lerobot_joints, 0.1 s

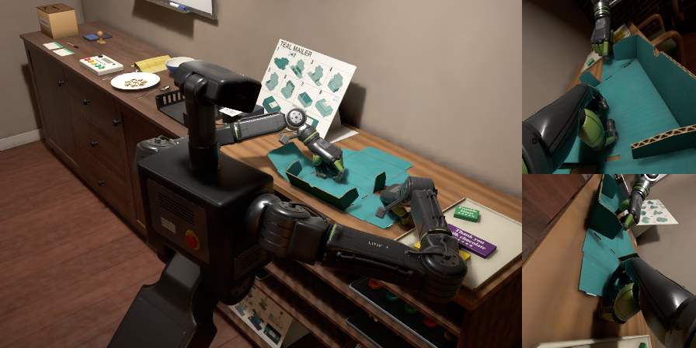R joints 68 65 -69 108 88 -45 -36, 513 -228 3, 37 -2 -93, 37 92 13, 15, tips 17 25 108, 17 67 108, 6 43 75, -10 40 66, -21 39 59. L joints 71 26 -65 72 104 -64 -50, 556 26 2, 4 -22 -98, -9 97 -22, 10, tips 18 -29 105, 18 -65 107, 6 -43 75, -10 -40 66, -21 -39 59. Torso joints 323. Base. Camera -675 -811 878, 64 59 -50, 67 -74 -1
{"right_j1.pos": 68.2, "right_j2.pos": 65.3, "right_j3.pos": -69.3, "right_j4.pos": 107.5, "right_j5.pos": 87.9, "right_j6.pos": -45.4, "right_j7.pos": -35.6, "right_grip.pos": 16, "right_thumb_x.pos": 17.0, "right_thumb_y.pos": 24.6, "right_thumb_z.pos": 107.7, "right_index_x.pos": 17.2, "right_index_y.pos": 66.7, "right_index_z.pos": 108.0, "right_middle_x.pos": 6.2, "right_middle_y.pos": 43.2, "right_middle_z.pos": 74.5, "right_ring_x.pos": -9.5, "right_ring_y.pos": 40.1, "right_ring_z.pos": 66.0, "right_little_x.pos": -20.9, "right_little_y.pos": 39.4, "right_little_z.pos": 59.4, "left_j1.pos": 71.3, "left_j2.pos": 26.4, "left_j3.pos": -64.8, "left_j4.pos": 71.6, "left_j5.pos": 104.5, "left_j6.pos": -64.2, "left_j7.pos": -50.4, "left_grip.pos": 10, "left_thumb_x.pos": 18.1, "left_thumb_y.pos": -29.4, "left_thumb_z.pos": 105.4, "left_index_x.pos": 17.7, "left_index_y.pos": -64.8, "left_index_z.pos": 107.3, "left_middle_x.pos": 6.4, "left_middle_y.pos": -43.3, "left_middle_z.pos": 74.5, "left_ring_x.pos": -10.5, "left_ring_y.pos": -40.3, "left_ring_z.pos": 66.1, "left_little_x.pos": -21.0, "left_little_y.pos": -39.0, "left_little_z.pos": 59.5, "t1.pos": 323.2, "forward.pos": 0.0, "left.pos": 0.0, "turn_left.pos": 0.0}

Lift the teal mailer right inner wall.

{"right_j1.pos": 69.5, "right_j2.pos": 64.7, "right_j3.pos": -68.7, "right_j4.pos": 107.7, "right_j5.pos": 88.2, "right_j6.pos": -47.0, "right_j7.pos": -34.5, "right_grip.pos": 12, "right_thumb_x.pos": 19.3, "right_thumb_y.pos": 28.2, "right_thumb_z.pos": 106.3, "right_index_x.pos": 16.6, "right_index_y.pos": 66.7, "right_index_z.pos": 107.9, "right_middle_x.pos": 6.3, "right_middle_y.pos": 43.3, "right_middle_z.pos": 74.0, "right_ring_x.pos": -9.6, "right_ring_y.pos": 39.6, "right_ring_z.pos": 66.0, "right_little_x.pos": -20.6, "right_little_y.pos": 39.4, "right_little_z.pos": 59.5, "left_j1.pos": 68.5, "left_j2.pos": 26.4, "left_j3.pos": -64.3, "left_j4.pos": 70.7, "left_j5.pos": 105.5, "left_j6.pos": -62.9, "left_j7.pos": -53.3, "left_grip.pos": 12, "left_thumb_x.pos": 20.0, "left_thumb_y.pos": -26.7, "left_thumb_z.pos": 107.2, "left_index_x.pos": 17.5, "left_index_y.pos": -64.6, "left_index_z.pos": 107.0, "left_middle_x.pos": 6.3, "left_middle_y.pos": -43.5, "left_middle_z.pos": 74.2, "left_ring_x.pos": -10.6, "left_ring_y.pos": -40.4, "left_ring_z.pos": 66.1, "left_little_x.pos": -21.4, "left_little_y.pos": -39.0, "left_little_z.pos": 59.2, "t1.pos": 322.7, "forward.pos": 0.0, "left.pos": 0.2, "turn_left.pos": 0.0}
